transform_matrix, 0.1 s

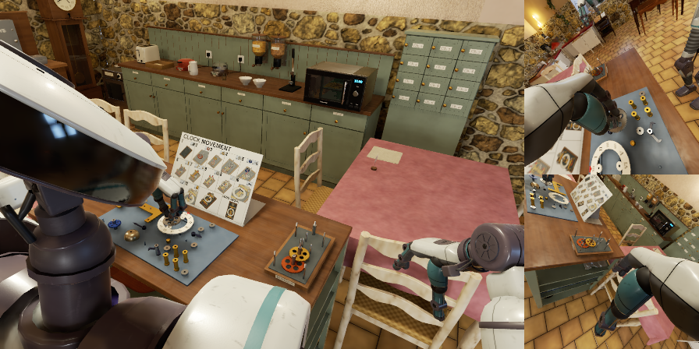R 496 -456 251, -1 0 -100, 87 50 -1, 119, tips 21 -14 152, 30 130 154, 6 130 155. L 637 299 161, 0 0 -100, 2 100 0, 2, tips 21 -46 153, 34 -68 155, 9 -68 155. Base. Camera -108 -245 837, 83 25 -50, 30 -95 3
right matrix: -0.498 0.867 -0.006 0.496 0.867 0.498 -0.005 -0.456 -0.001 -0.007 -1.000 0.251; gripper: 0.119; thumb: 0.021 -0.014 0.152; index: 0.030 0.130 0.154; middle: 0.006 0.130 0.155
left matrix: -1.000 0.024 -0.002 0.637 0.024 1.000 0.004 0.299 0.002 0.004 -1.000 0.161; gripper: 0.002; thumb: 0.021 -0.046 0.153; index: 0.034 -0.068 0.155; middle: 0.009 -0.068 0.155
base: 0.000 0.000 0.000

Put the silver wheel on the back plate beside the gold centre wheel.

right matrix: -0.498 0.867 -0.004 0.495 0.867 0.498 -0.004 -0.456 -0.001 -0.006 -1.000 0.251
left matrix: -1.000 0.024 -0.001 0.650 0.024 1.000 -0.005 0.247 0.001 -0.005 -1.000 0.161; gripper: 0.000; thumb: 0.022 -0.051 0.151; index: 0.033 -0.064 0.154; middle: 0.009 -0.065 0.153
